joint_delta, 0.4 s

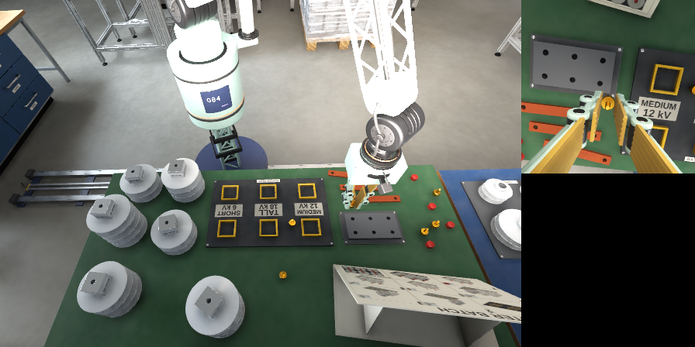R joints -21 52 98 -1 31 41, 782 289 110, -2 -1 -100, -33 -94 2, 21. Torso joints 202. Base. Camera 1078 -78 852, -56 14 -82, 32 94 -6

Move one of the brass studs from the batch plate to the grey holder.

R496515476504498500480 B500500500
